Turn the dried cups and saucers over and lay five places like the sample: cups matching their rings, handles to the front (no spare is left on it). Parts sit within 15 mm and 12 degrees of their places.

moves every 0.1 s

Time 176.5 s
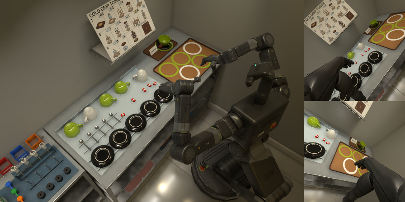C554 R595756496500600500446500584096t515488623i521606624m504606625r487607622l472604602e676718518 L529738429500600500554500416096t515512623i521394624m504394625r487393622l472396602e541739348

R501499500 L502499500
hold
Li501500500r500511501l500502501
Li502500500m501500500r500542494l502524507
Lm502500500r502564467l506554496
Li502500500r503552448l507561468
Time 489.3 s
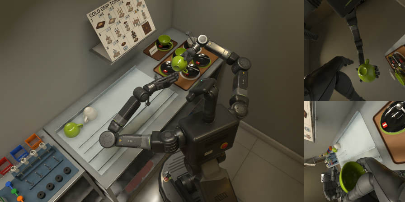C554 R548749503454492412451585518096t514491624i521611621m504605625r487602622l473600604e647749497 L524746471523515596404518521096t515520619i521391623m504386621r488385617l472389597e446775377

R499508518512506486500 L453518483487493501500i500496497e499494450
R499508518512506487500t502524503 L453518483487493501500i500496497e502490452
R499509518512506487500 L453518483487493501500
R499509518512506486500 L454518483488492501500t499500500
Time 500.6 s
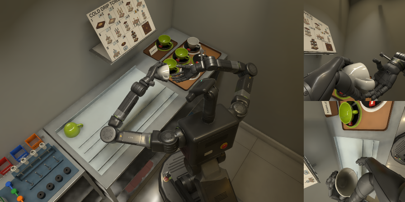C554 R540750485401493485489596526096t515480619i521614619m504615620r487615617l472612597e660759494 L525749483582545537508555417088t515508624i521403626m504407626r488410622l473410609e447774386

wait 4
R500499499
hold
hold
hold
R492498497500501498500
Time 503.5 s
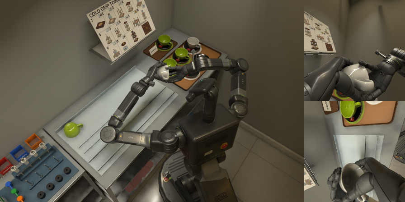C554 R527750483401498488495596526096t516490624i521608623m504604626r487601621l472600604e645753498 L525749483582544537508555417094t514512623i520401626m504405626r488407622l473409608e447773386

Lt501504498i500495499m500493500r500493500l500493497
Rt499504501i500494502 Lt501507497i500493498m500487499r500489500l500490496
Lt501506497r500489499l499489495
Lt501504498i501496499r500491499
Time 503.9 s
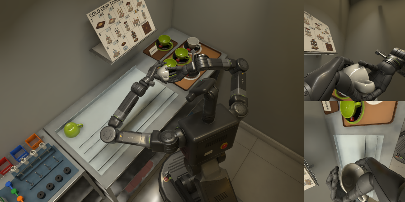C554 R527749483401498488495596526096t515492624i521607624m504604626r487601621l472600604e645753498 L525749483582544537508555417096t515520620i520394624m504393625r487396621l473399604e447773386

R501498499 Lt500502497l499494497
Rt500505502i499492503m500497500r500498500l500498501 Lt502500499
Lt500500499
Rt500504501i499495502 Lt499500501i500502501m500502500r500501501l500499500
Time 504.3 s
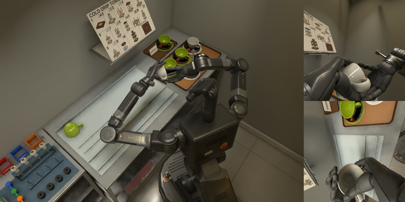C554 R527750483401498488495596526091t515496625i521604625m504601626r487599621l472599605e645753498 L524749483582544537508555417096t516522618i521394624m504392625r487392621l472396602e447773386

R502498499 L500499500t498504497i500505501m500503500r500506501l500504502
R508498499t500502501i500495502m500499500r500499500 L493499499t499502498i500505502m500504501r500507500
R516499500r500498500l500499501 L484499497t501499500i500504502m500504501r500507500l500504502
R520500503501500499500t500501500i500497501 L478500495500500501500t501496502i500505502m500505501r500506500l500504502
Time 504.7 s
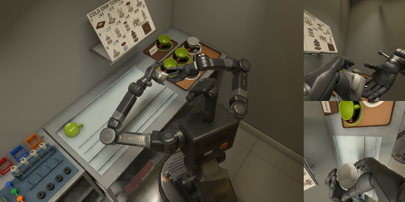C554 R531749483401498488495596526086t515499626i521601626m504600626r487598621l472598605e648754498 L520749482582545537508555417096t515524616i521399626m504397626r488400622l472400604e447774384

R520501506502499497500t500501500m500499500 L474501492500500503500i500487494m500489495r500485495l500490494
R519503510504497495500t500501500i500498500 L470504487499499506500t501498501i500486493r500484495e497499477
R519504514506495492500t500503501m500498500 L465507482498499509500t499500501
R516505516507494491500t500498498i500500499m500497499r500494500l501496502 L466508479498499511500t500501500l500495496
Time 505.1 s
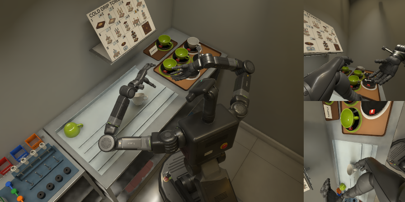C554 R539751488402508483502594533082t515501626i521598626m504599626r487597621l472597606e655755496 L506752476576553537503554416096t515521618i521387620m504386621r487385617l472390598e446775374

R509502510504496494500t500497498i500498499m500496499 L481505486498500507500t499501500
Rm500496500r500494500 L495501495t499500500
Rt499501499i500496500m500495500r500494500l500497501 Lt500499500
Rt499504500i500495500m500495500r500494500l500497501
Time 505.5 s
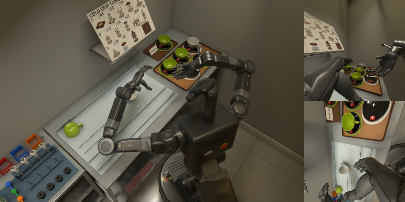C554 R540752490403512481504594535080t515499624i521595626m504593625r488588621l473592608e655755496 L503753474574556536501553415096t514520618i521386619m504385621r487385617l472390598e446774370

Rt500505500m500495500r500494500l500496501
Rt500505500i500496500m500495500r500495500l500492501
Rt500504500i500496500m500495500r500495500 L501499499
Rt500505500i500495500m500495500r500495500l500494500
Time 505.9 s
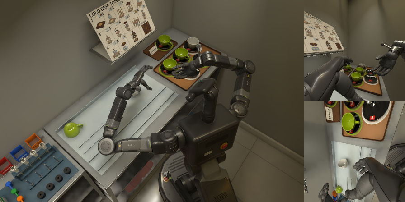C554 R540752490403512481504594535068t515505624i521589626m504587625r488582621l473584609e655755496 L503753474574556536501553415096t515520618i521386619m504385621r487385617l472390598e446774370

Rt500505500i500496500m500495500r500495500l500495500
Ri500496500m500495500r500495500l500495500
Rt500504500i500495500m500495500r500495500l500495500
Rt500505500i500495500m500495500r500495500l500495500
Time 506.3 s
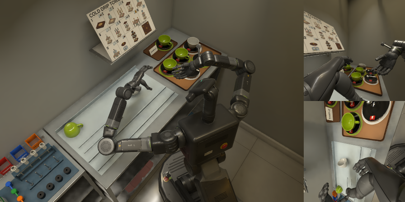C554 R540752490403512481504594535057t515510624i521583625m504581625r488576621l473578609e655755496 L503753474574556536501553415096t515520618i521386619m504385621r487385617l472390598e446774370

Rt500505500i500495500m500495500r500495500l500495500
Rt500505500i500495500m500495500r500496500l500495500
Rt500505500i500495500m500495500r500496500l500495500
Rt500505500i500495500m500495500r500496500l500495500
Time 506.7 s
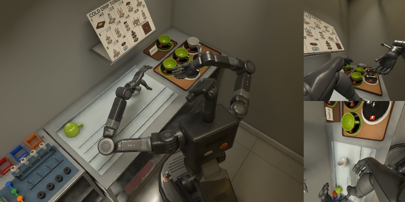C554 R540752490403512481504594535045t515516624i521577626m504575625r488570621l472571609e655755496 L503753474574556536501553415096t515520618i521386619m504385621r487385617l472390598e446774370

Rt500505500i500495500m500495500r500496500l500495500
Rt500505500i500495500m500495500r500496500l500495500
Rt500505500i500494500m500495500r500496500l500495500
Rt500505500i500495500m500495500r500496500l500495500
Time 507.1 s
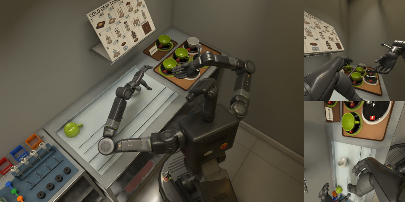C554 R540752490403512481504594535033t515522624i521570626m504568625r488565621l472565609e655755496 L503753474574556536501553415096t515520618i521386619m504385621r487385617l472390598e446774370

Rt500505500i500494500m500495500r500496500l500495500
Rt500505500i500494500m499495500r500496500l500495500
Rt500505500i500494500m499495500r500496500l500495500
Rt500505500i500494500m500495500r500496500l500495500
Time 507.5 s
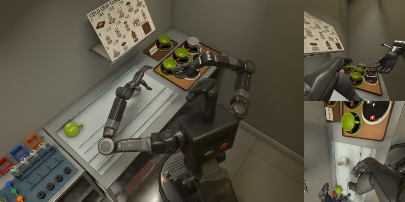C554 R540752490403512481504594535020t515528625i521563626m504562625r488560621l472559609e655755496 L503753474574556536501553415096t515520618i521386619m504385621r487385617l472390598e446774370

Rt500505500i500494500m500495500r500496500l500495500
Rt500505500i500494500m500495500r500496500l500495500
Rt500505500i500494500m500495500r500496500
Rt500506500i500494500m500495500r500496500
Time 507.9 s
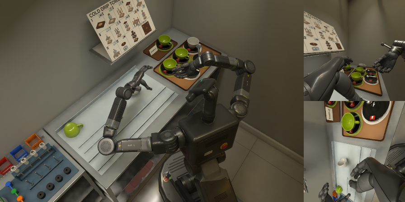C554 R540752490403512481504594535008t515533625i521556626m504556625r488555621l472553609e655755496 L503753474574556536501553415096t515520618i521386619m504385621r487385617l472390598e446774370

Rt500506500i500494500m500495500r500496500
Rt500506500i500495500m500495500r500496500
R501499500498502499500t500497500i500508500m500507500r500507500l500509500 L495502499500501503500
R502500502493508498500t500490500i500513500m500511500r500514500l501513500 L479509499499502510500
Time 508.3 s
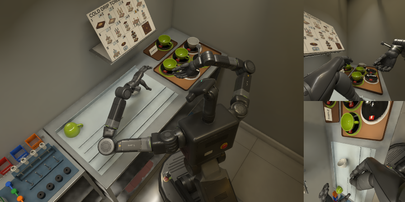C554 R540752490402512483506594532003t515537625i521555626m504556625r488556621l472557609e655754496 L501754474573559535499553415096t515520618i521386619m504385621r488385617l472390598e446774370

R502500504489513496500t500484500i500518500m500517500r500519500l500517500 L466516499498503517500
R501500504488514496500t500482500i500517500m500516500r500519500l500518500 L460519499498503520500
R501500504488515495500t500481500i500519499m500518500l500519500 L459519499498503520500
R502501504488515495500t500481500i500519499m500519500r500517500l500519499 L460520500498503520500
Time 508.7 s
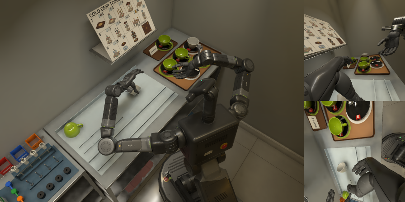C554 R540753493402518501518598513047t515515625i521578626m504577626r488577621l472581610e652751496 L483763473555578530481547414096t515520618i521386619m504385621r488385617l472390598e446774370

R502499504487515495500t500481500i500519500m500520500r500517501l500518497 L461520500498504520500
R502500505487515496500t500482500i500515500m500520500r500517500l500516495 L461520499498504520500
R501500505488515496500t500483499i500517499m500519500r500519500l500514494 L461519499498503520500e499493506
R501500505488515495500t500483495i500517495m500518497r500519497l501509495 L462519499497503520500
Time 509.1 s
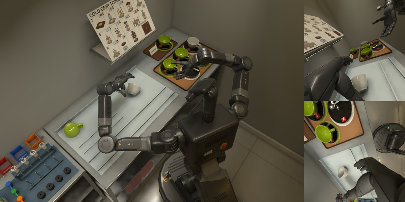C554 R540754496405526519525596490095t515492624i521602625m504602626r487601622l472601604e648747496 L465773473532591525465536414096t515520618i521386619m504385621r488385617l472390598e445773372

R501499504488514495500t500485494i500515494m500514495r500516496l500511493 L462520499498503520500
R501499504488514496500i500509495r500510496 L462521500498503520500
R501500505487515496500i500506497 L461521499498503520500
R501500506487515496500i500505497l499505496 L461520499498504520500
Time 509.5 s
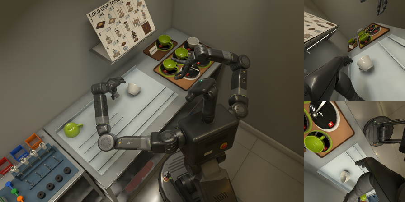C554 R540755499413538532527590467096t515480619i521609623m504613621r487614618l472608599e643743497 L447782472506598520452521415096t515520618i521386619m504385621r488385617l472390598e445772375

R501500505488515495500i500504497e489489499 L461521499498504521500
R501499505488515495500i500504497 L462521500498503520500
R501498505488515496500t500500499l500502498 L466518499498503518500
R501500506487515496500 L474514499498502514500
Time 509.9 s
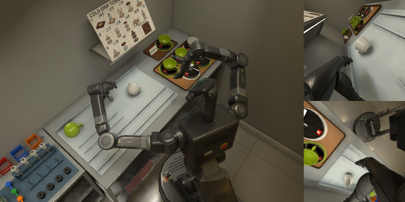C554 R540755502425550542524581446096t515480619i520609623m504613621r487614618l473608599e639740496 L430791471481597517445503417096t515520618i521386619m504385621r488385617l472390598e446773377

R501500506488514496500i501504497 L485508500499501509500
R501499506488514496500i501504497 L494502500
R501499506488515496500i501504497l499502498
R501499506488515495500i500504497
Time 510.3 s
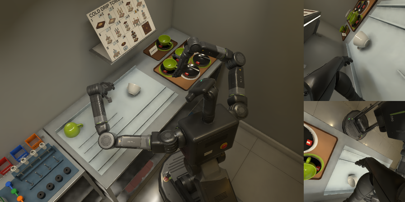C554 R541756505438563547515568428096t515481619i521609623m504613621r487614618l473608600e634738496 L427793471476596516444500417096t515520618i521386619m504385621r488385617l472390598e446773377

R500500506487515495500i500504497
R500500507487515496500i500504497
R501500507488515496500i500504497
R501499507488514496500i500504497
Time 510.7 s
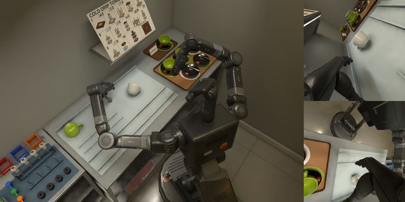C554 R541757508453576546502553415096t515481619i521609623m504613621r487614618l473607600e629736496 L427793471476596516444500417096t515520618i521386619m504385621r488385617l472390598e446773377

R500499507488515495500i500504497
R500500507488515495500i500504497
R500500507488515496500i500504497 L501499499
R501500507488514496500i500504497
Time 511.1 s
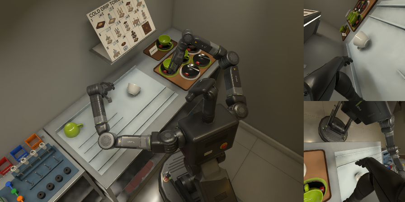C554 R541757511469587539486537408096t515481619i520609623m504613621r487614618l473607600e624736495 L427793471476596516444500417096t515520618i521386619m504385621r488385617l472390598e446773377

R501500507488514496500i501504497
R501500508488515495500i501504497
R501500508488515495500i501504497
R501500508488515496500i500504497
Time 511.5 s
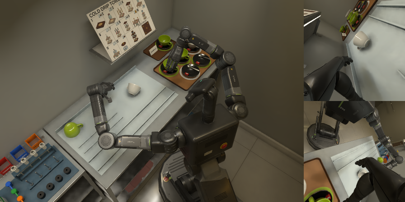C554 R541758514483594528468522408096t515481619i521610623m504613621r487614618l473607600e618736495 L427793471476596516444500417096t515520618i521386619m504385621r488385617l472390598e446773377

R501500508488515496500i500503497
R501501508488514496500
R501501508488514496500i500502498
R502502509487515496500
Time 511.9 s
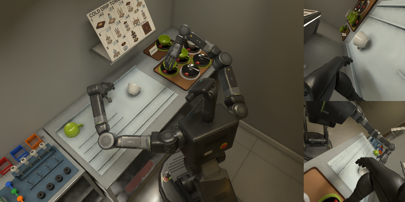C554 R541759517493599513450508414096t515481619i521613620m504613621r487614618l473607600e613737495 L427793471476596516444500417096t515520618i521386619m504385621r488385617l472390598e446773377

R502503510487515497500
R502504510488515499500
R502505511488515500500
R503506512488515501500
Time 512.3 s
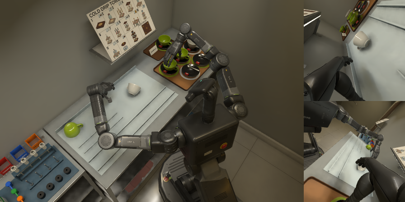C554 R542761521497600495432494427096t515481619i521613620m504613621r487614618l473607600e610740495 L427793471476596516444500417096t515520618i521386619m504385621r488385617l472390598e446773377

R504508513488514502500
R504509514488514503500
R504510515488515504500
R504511515488516504500
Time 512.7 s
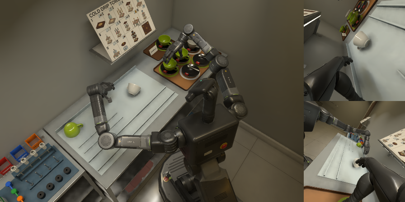C554 R542765527490597478419479445096t515481619i521613620m504613621r487614618l473608600e611745496 L427793471476596516444500417096t515520618i521386619m504385621r488385617l472390598e446773377

R505511515489516504500
R505510514489515505500
R505511514488515505500
R504511514488515505500
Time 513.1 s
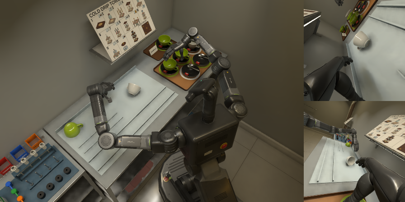C554 R543770533477591465411466470096t515481619i521613620m504613621r487614618l473608600e616752499 L427793471476596516444500417096t515520618i521386619m504385621r488385617l472390598e446773377

R504511514488515505500
R505511514488515504500
R505511514488515504500
R505511514489515505500
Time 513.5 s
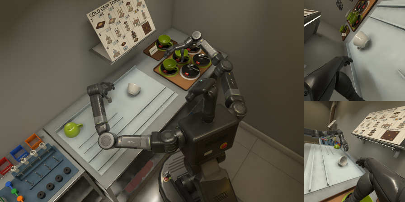C554 R543775539464582456409458496096t515481619i521613620m504613621r487614618l473608600e623759500 L427793471476596516444500417096t515520618i521386619m504385621r488385617l472390598e446773377

R505511513489515505500l499504497
R505512513488516505500
R504511513488516505500
R504511514488515504500
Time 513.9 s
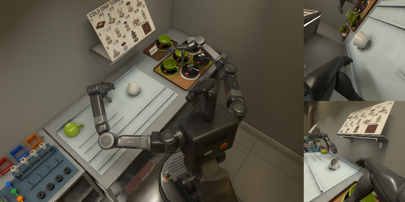C554 R544780545448571453415454525096t515481619i521613620m504613621r487614618l472610598e631766501 L427793471476596516444500417096t515520618i521386619m504385621r488385617l472390598e446773377

R504510512489513504500
R503508508492510503500
R503504505495507502500
hold
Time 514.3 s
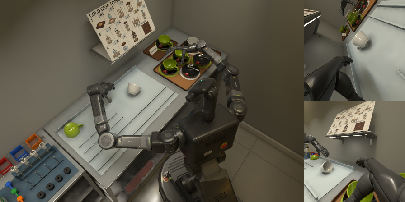C554 R545782549440564453420455541096t515481619i521613620m504613621r487614618l472610598e636771500 L427793471476596516444500417096t515520618i521386619m504385621r488385617l472390598e446773377

hold
hold
B499502503
R501500499 B497508514
B494518532
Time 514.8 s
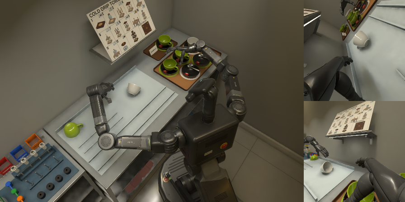C554 R542783548440564452420455540096t515481619i521613620m504613621r487614618l472610598e634771500 L426793468475596516445500416096t515520618i521386619m504385621r488385617l472390598e445773374

B491527549
L496500496501500500500 B488534560
B487536563
B487534560
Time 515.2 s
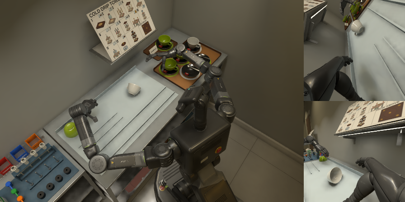C554 R503783527450564443414455525096t515481619i521613620m504613621r487614618l472610598e603771496 L402793429473596512460500408096t515520618i521386619m504385621r488385617l472390598e438773340

B489528551
B492520537
B497510518
R503500503
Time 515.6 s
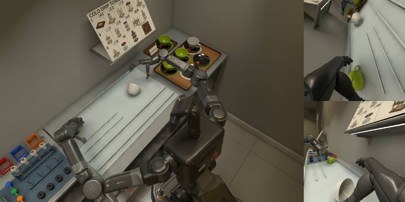C554 R480782509457565437412455515096t515481619i521613620m504613621r487614618l472610598e583771490 L391793400472596509471501404096t515520618i521386619m504385621r488385617l472390598e436773316

hold
hold
hold
hold
